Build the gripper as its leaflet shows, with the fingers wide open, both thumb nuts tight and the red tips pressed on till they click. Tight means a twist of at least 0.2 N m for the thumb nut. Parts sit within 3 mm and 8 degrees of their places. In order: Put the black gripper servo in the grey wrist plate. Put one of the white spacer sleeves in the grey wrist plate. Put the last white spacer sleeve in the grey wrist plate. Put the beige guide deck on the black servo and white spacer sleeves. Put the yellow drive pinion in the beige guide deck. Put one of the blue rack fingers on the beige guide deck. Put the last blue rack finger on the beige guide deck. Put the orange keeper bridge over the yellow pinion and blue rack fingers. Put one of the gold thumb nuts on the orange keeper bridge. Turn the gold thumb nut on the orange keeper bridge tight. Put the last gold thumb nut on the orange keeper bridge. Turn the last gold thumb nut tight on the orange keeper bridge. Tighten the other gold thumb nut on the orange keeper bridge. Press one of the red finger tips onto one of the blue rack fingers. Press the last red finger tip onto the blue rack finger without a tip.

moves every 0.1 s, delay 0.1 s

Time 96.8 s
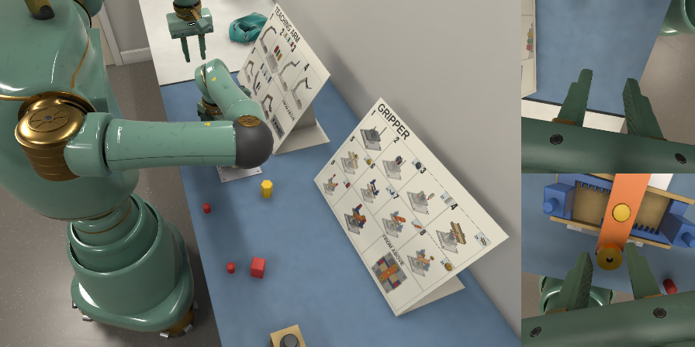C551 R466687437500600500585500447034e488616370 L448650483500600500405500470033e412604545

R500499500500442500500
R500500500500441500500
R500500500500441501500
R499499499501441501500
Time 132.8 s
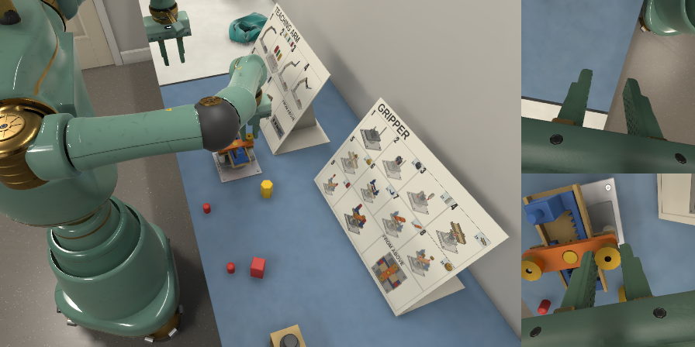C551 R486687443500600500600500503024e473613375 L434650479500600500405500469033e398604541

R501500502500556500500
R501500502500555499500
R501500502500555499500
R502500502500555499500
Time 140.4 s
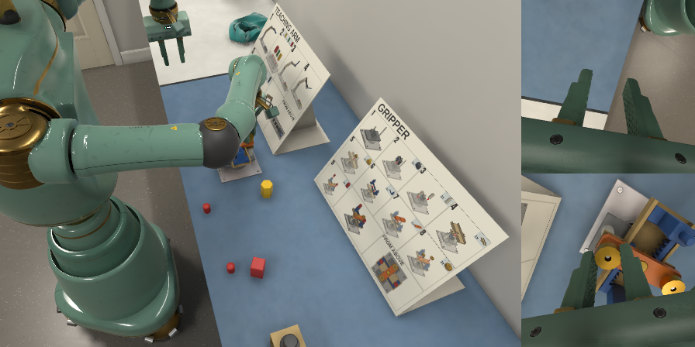C551 R486687444500600500433500426024e472624373 L434650479500600500405500469033e398604541

R501500500500560499500
R501500500500560499500
R501500500500556500500
R501500500500537500500
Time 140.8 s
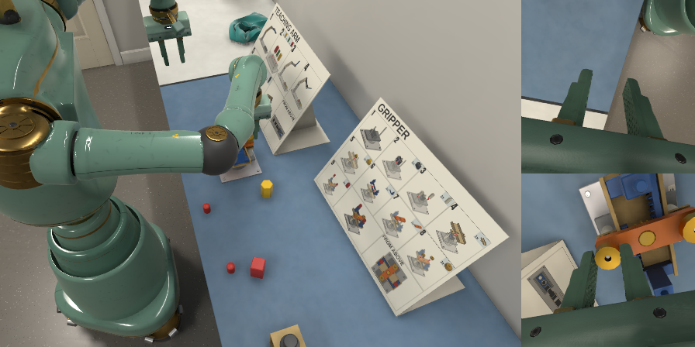C551 R486687444500600500400500502024e471628372 L434650479500600500405500469033e398604541

hold
hold
hold
R501500500500500500515
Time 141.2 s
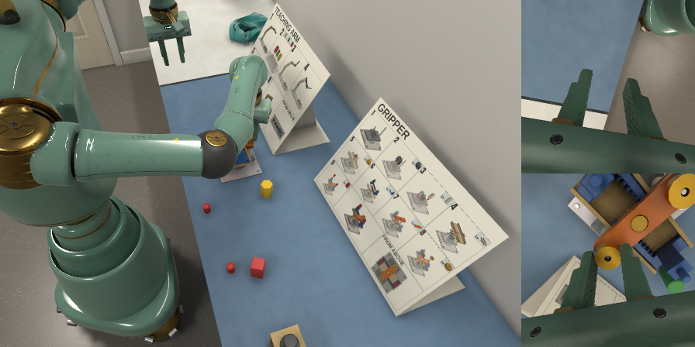C551 R486687444500600500403500523024e471629373 L434650479500600500405500469033e398604541

R501500500500496500509
R500500500500476500500
R499499500500455500500
R499499500501445500500
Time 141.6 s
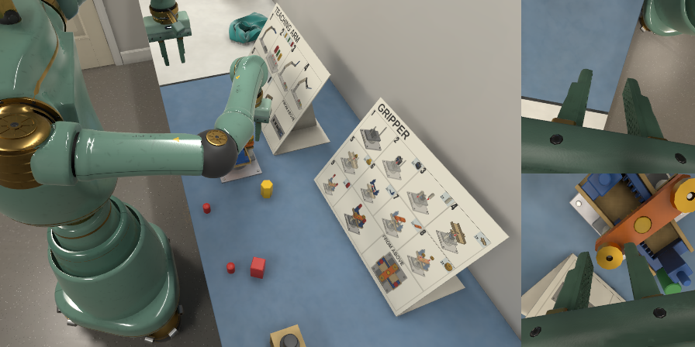C551 R487688444500600500400500490033e472627373 L434650479500600500405500469033e398604541

R499499500501442500500
R500499499501441500500
R500499500500441500500
R500499500500442500500
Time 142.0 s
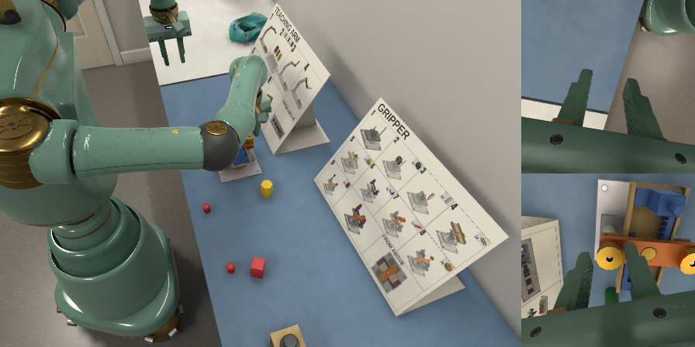C551 R487688444500600500442500419033e472622373 L434650479500600500405500469033e398604541

R499499500501441500500
R499500499501441500500
R500499499500441500500
R500499500500442500500
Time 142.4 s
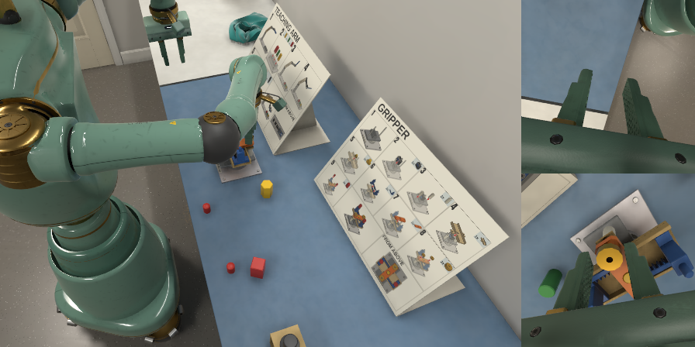C551 R487688444500600500513500401033e473617374 L434650479500600500405500469033e398604541

R500499500501442500500
R499500500501441501500
R500499500500441500500
R500499500500441500500
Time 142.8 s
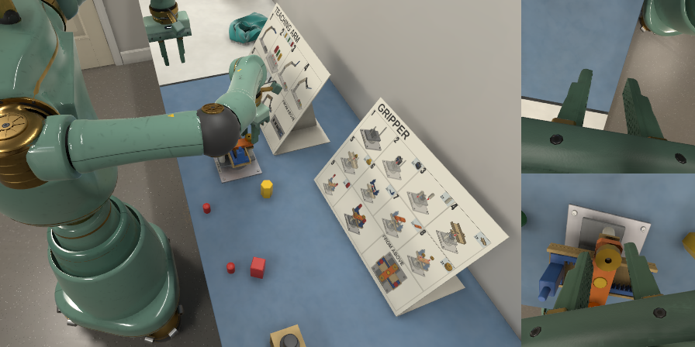C551 R487688444500600500589500454033e473614375 L434650479500600500405500469033e398604541

R499499500501442500500
R499500499500442501500
R500499500500441500500
R500499500501441500500
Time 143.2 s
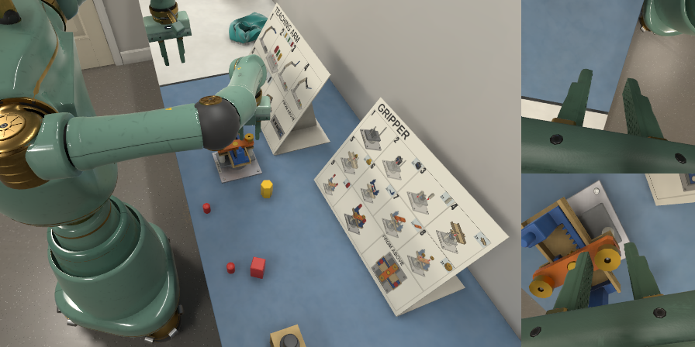C551 R487688444500600500593500536033e473611376 L434650479500600500405500469033e398604541

R499499500501441501500
R500500499500442501500
R500499500500445500487
R500499500500464500500
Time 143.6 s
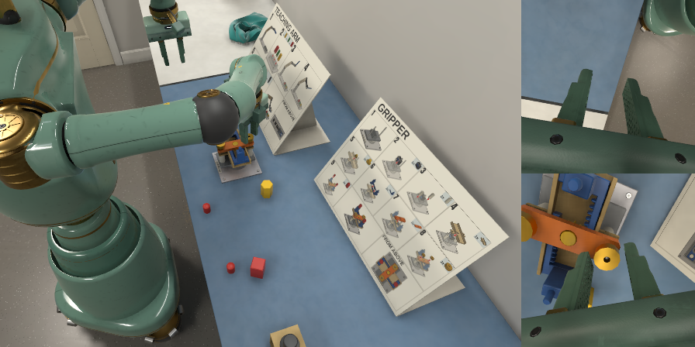C551 R487688444500600500544500590031e473608377 L434650479500600500405500469033e398604541

R500499501
hold
R500499501500504500495
R500499501500524499500
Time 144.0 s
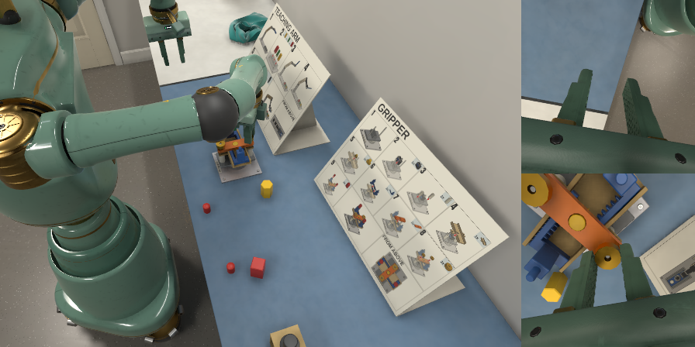C551 R487688443499600500525501597025e472608377 L434650479500600500405500469033e398604541

R500499501500546499500e501507497
R500499501500557499500
R500499501500560500500
R500499501500560500500
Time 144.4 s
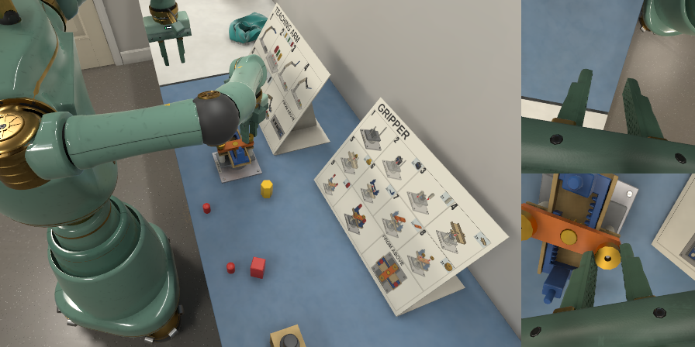C551 R487688443500600499577500564025e473611376 L434650479500600500405500469033e398604541

R500499502500561499500
R500499502500561499500
R500499502500560499500
R501499502500560499500
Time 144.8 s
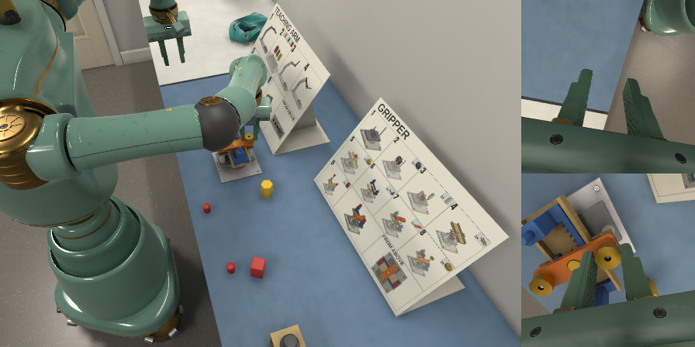C551 R486688443499600499599501483025e473613375 L434650479500600500405500469033e398604541

R501499502500560499500
R501499502500560499500
R501499502500561498500
R501499501500561498500
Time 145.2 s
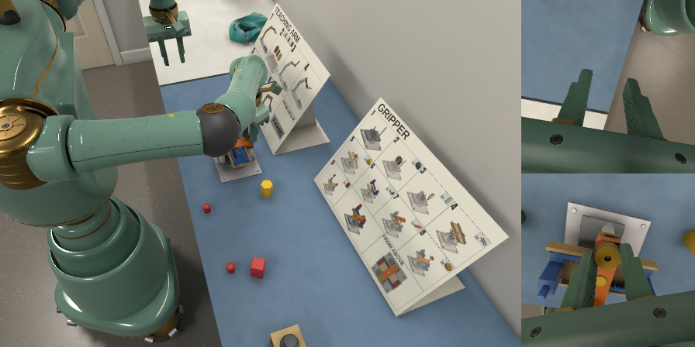C551 R486688443499600500543500410025e473616374 L434650479500600500405500469033e398604541

R502499501500560499500e499513497
R502499501500560499500
R502499501500560499500
R502499501500560499500
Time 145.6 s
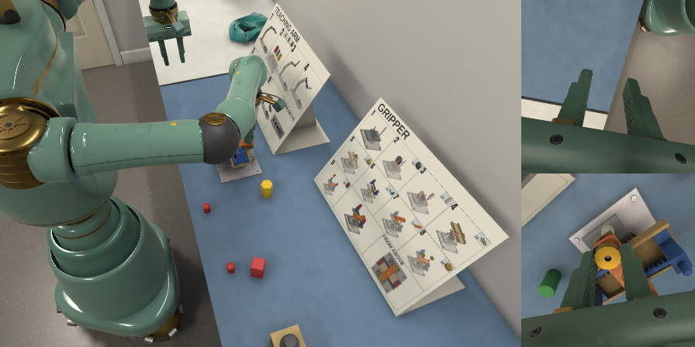C551 R486688444500600500460500408025e473621373 L434650479500600500405500469033e398604541

R501499501500560499500
R501499500500560499500
R501499500500560500500
R501499500500561500500
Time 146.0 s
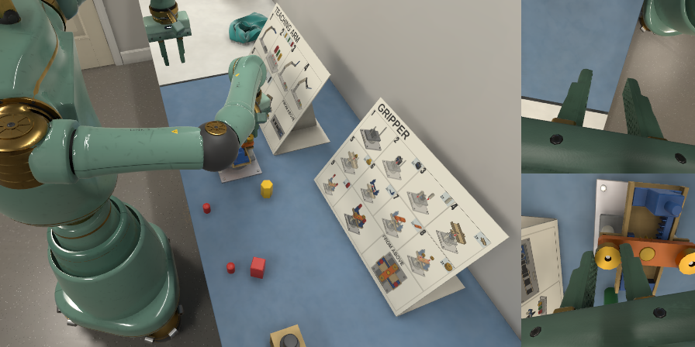C551 R486688444500600500404500471025e472626373 L434650479500600500405500469033e398604541

R501499500500556500500
R501499500500536500500
hold
hold
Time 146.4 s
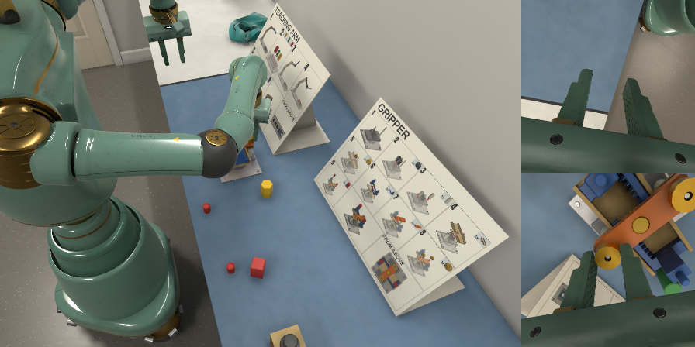C551 R486688444500600500403500523025e471629372 L434650479500600500405500469033e398604541

hold
R501499500500500500515
R501499500500495500509
R500500500500476500500
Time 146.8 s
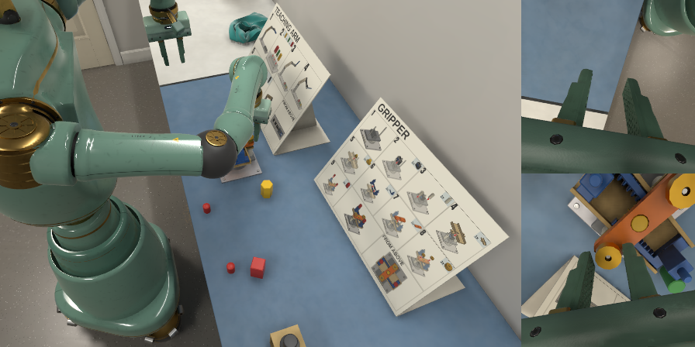C551 R487688444500600500402500521034e471629373 L434650479500600500405500469033e398604541

R499500500500455500500
R499499500500444500500
R499499499501442500500
R500499499501441500500
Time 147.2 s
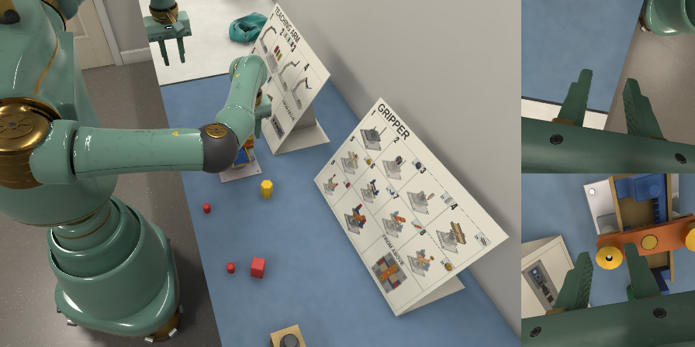C551 R487688444500600500413500450034e472624373 L434650479500600500405500469033e398604541

R500499499500442500500
R500499500500441500500
R499499501500442501500
R499500500501442501500
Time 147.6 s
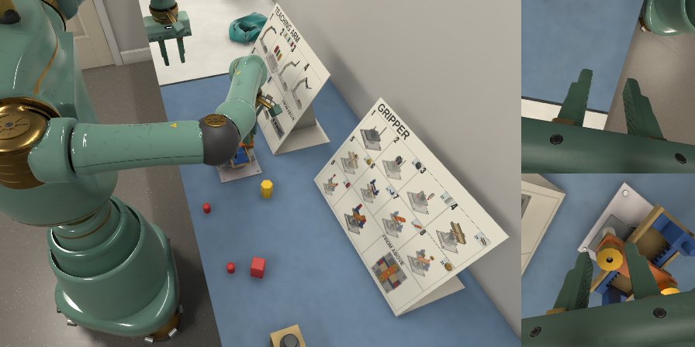C551 R487688444500600500491500400034e473619374 L434650479500600500405500469033e398604541

R500499500501441500500
R500499499501441500500
R499499500500442500500
R499500500500442500500
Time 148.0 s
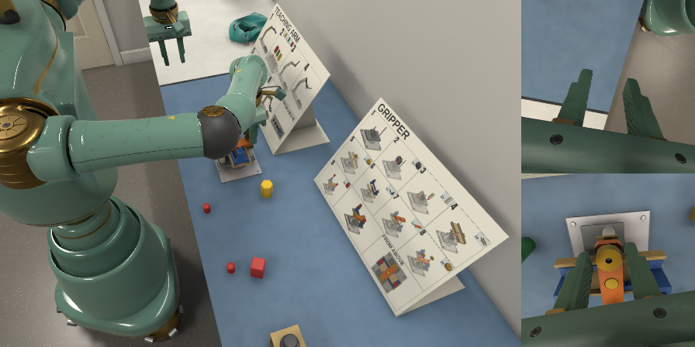C551 R487688444500600500570500428034e473615374 L434650479500600500405500469033e398604541

R500499500501441500500
R500499499501441501500
R500499500500441501500
R499500500500442500500
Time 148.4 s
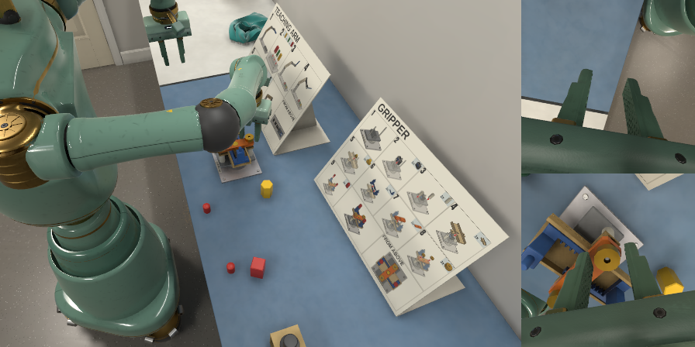C551 R487688444500600500600500506034e473612376 L434650479500600500405500469033e398604541

R499499500501441500500
R500499499501441500500
R500499499500441500500
R499500500500442500500
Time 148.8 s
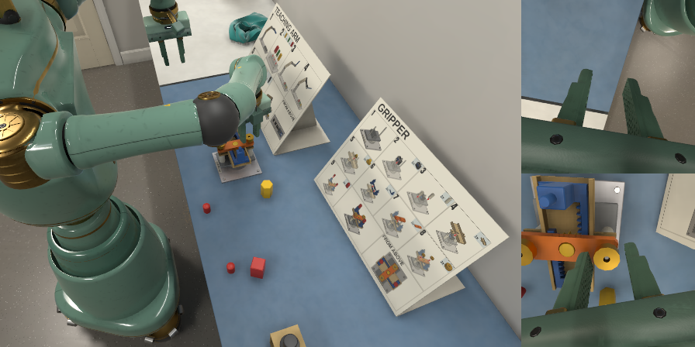C551 R487688443500600500569500572034e473609376 L434650479500600500405500469033e398604541

R500499501500446501486
R500499500500465501500
R499499500500486500500
R500499501
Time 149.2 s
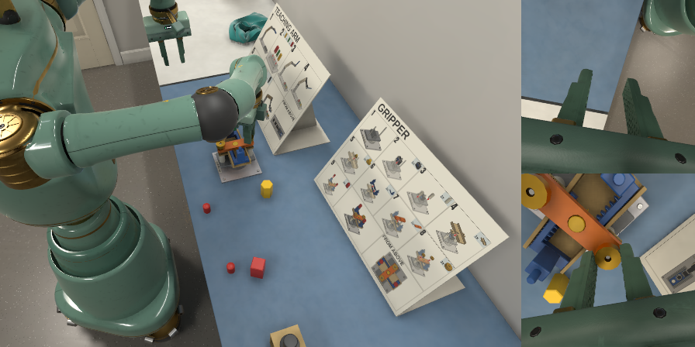C551 R487688443500600499523501597025e472608377 L434650479500600500405500469033e398604541

R500499501501504500500
R500499501500524500500
R500499501500546499500e501507497
R500499501500557499500
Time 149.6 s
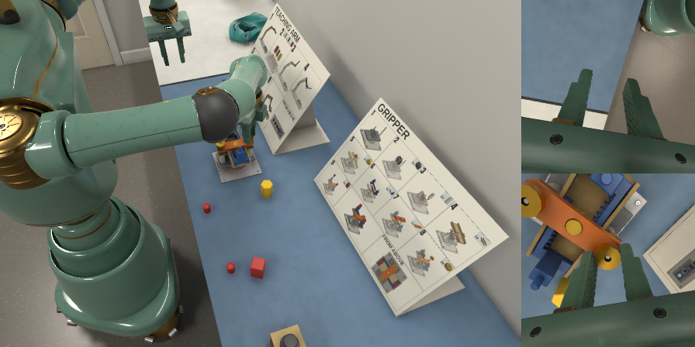C551 R487688443500600499562500579025e473609376 L434650479500600500405500469033e398604541

R500499501500560500500
R500499501500560500500
R500499501500560499500
R500499501500560499500
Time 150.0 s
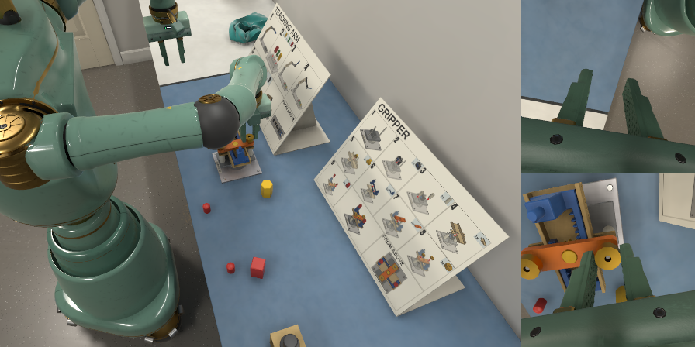C551 R486688443500600499599500516025e473612375 L434650479500600500405500469033e398604541

R501499501500560499500
R501499501500561499500
R501499501500560499500
R501499501500560499500
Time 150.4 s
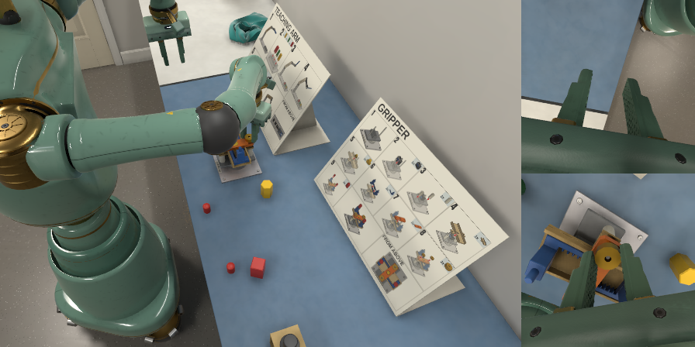C551 R486688443499600500577500436025e473615374 L434650479500600500405500469033e398604541

R501499501500561499500
R501500501500561499500
R501500501499560499500
R501500501499560499500
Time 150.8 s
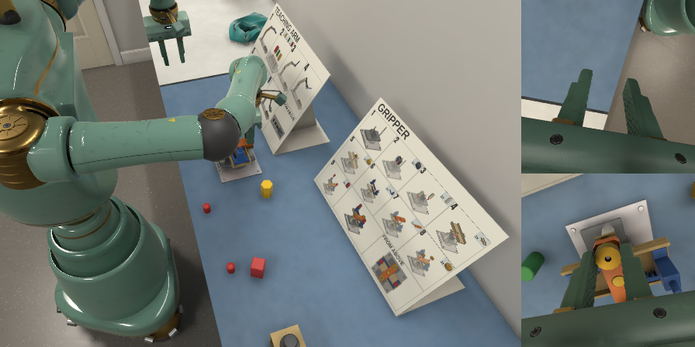C551 R486688443500600500491500400025e473618374 L434650479500600500405500469033e398604541

R501499501500560499500
R501499501500560499500e499514497
R501499501500560499500
R501499501500560500500
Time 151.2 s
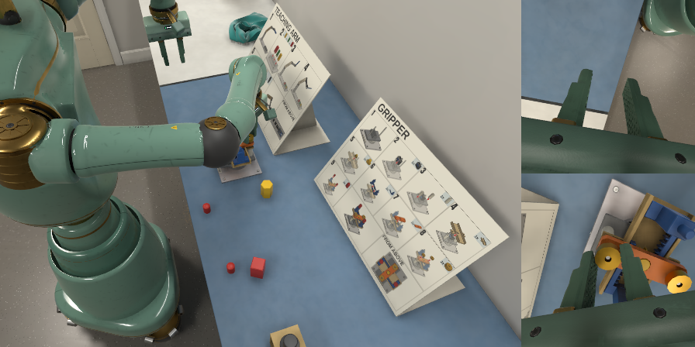C551 R486688443500600500425500434025e472623373 L434650479500600500405500469033e398604541

R501500501500560500500
R501500501500560499500
R501500501500556499500
R501500501500537500500
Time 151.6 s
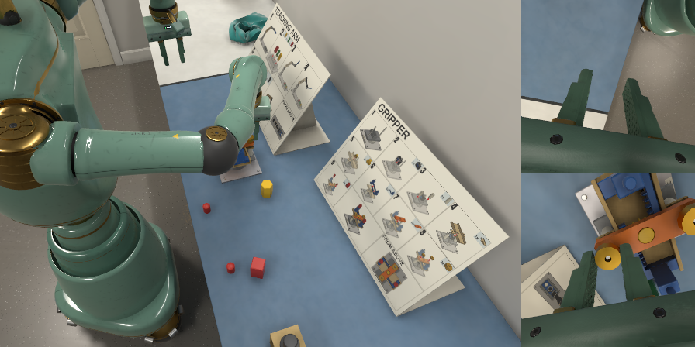C551 R486688443500600499401500511025e472628373 L434650479500600500405500469033e398604541

hold
hold
hold
R500500500500500500500
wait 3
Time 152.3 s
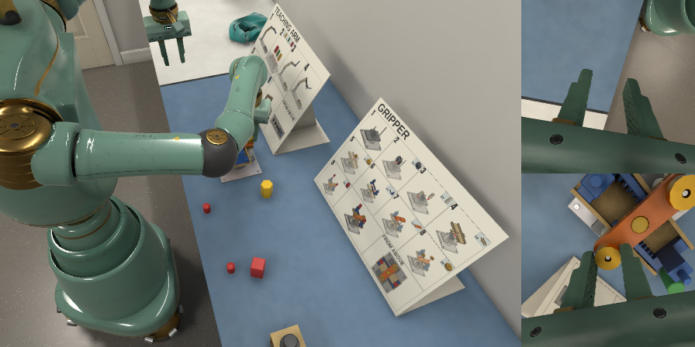C551 R486688443499600499402500522025e471628373 L434650479500600500405500469033e398604541

R500500500500500500500
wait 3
R500500500500500500514
R501500500501497500509
R500499500501477500500
R500499500501456500500
